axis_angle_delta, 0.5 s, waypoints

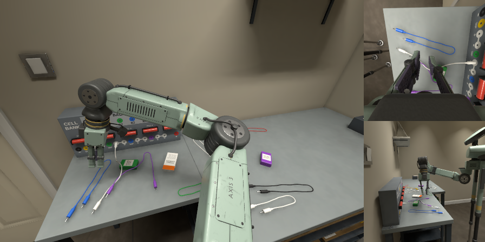R 524 404 131, -12 24 -96, 87 49 1, 20. Base. Camera 242 24 519, 82 23 -53, 27 -96 0

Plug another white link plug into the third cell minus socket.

position: -5.9 -2.3 -2.2; rotation: -0.10 -0.12 0.99 55.0; gripper: 3.9
base: 0.0 0.0 0.0
